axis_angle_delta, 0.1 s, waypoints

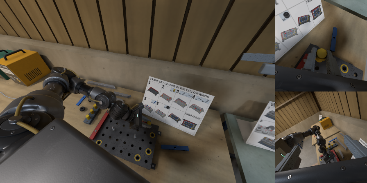R 466 -99 595, -7 99 -11, 97 5 -23, 110. L 403 127 163, 37 -67 -65, -88 -48 0, 24. Base. Camera 121 40 727, 61 35 -72, 50 -87 0

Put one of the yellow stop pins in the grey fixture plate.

right position: 0.0 0.0 0.0
left position: -0.3 -2.3 -1.9; rotation: -0.02 0.01 -1.00 4.0; gripper: 0.0
